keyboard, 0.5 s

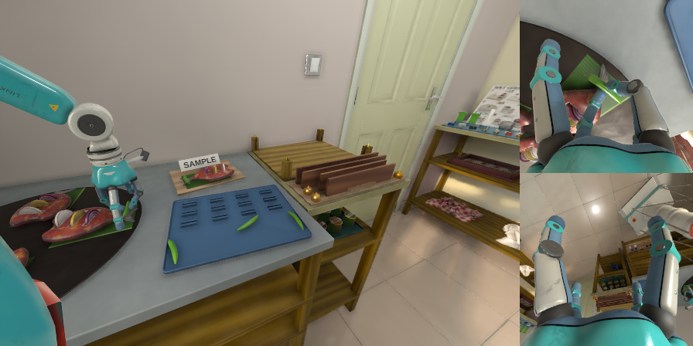R 435 -92 -163, 0 100 0, -77 0 64, 126, tips 0 -73 123, 72 0 123, 0 72 123, -72 0 123. L -340 298 397, 0 100 1, 92 0 38, 5, tips 0 10 122, 77 0 121, 0 -9 122, -77 0 121. Base. Head 40 27. Camera 331, 0 45 89, 100 0 0

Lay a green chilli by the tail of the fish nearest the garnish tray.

L> a1 f7 s1 x5
